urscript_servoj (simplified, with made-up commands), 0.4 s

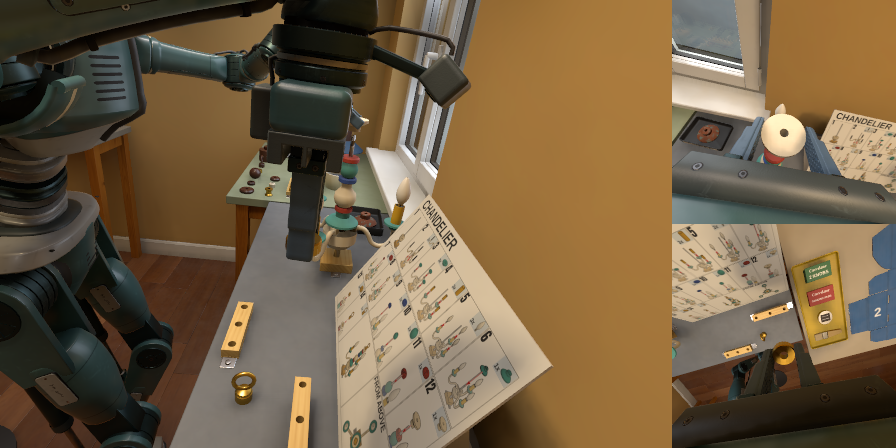R joints 107 85 -88 103 -84 109 -143, 368 -464 345, -1 0 -100, -32 -95 0, 29. L joints 82 26 -74 108 37 -80 -116, 569 23 364, 80 -20 -56, -24 -97 -1, 55. Torso joints 465. Base. Camera 307 -727 483, 29 86 -42, 96 -26 12
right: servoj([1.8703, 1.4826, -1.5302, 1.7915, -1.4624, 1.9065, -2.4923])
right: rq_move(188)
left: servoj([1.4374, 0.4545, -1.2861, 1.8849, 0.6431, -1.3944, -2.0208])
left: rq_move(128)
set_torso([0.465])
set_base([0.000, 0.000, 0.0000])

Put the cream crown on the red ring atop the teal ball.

right: rq_move(255)
left: servoj([1.4318, 0.4564, -1.2902, 1.8822, 0.6336, -1.3860, -2.0199])
left: rq_move(151)
set_base([0.000, 0.000, 0.0001])
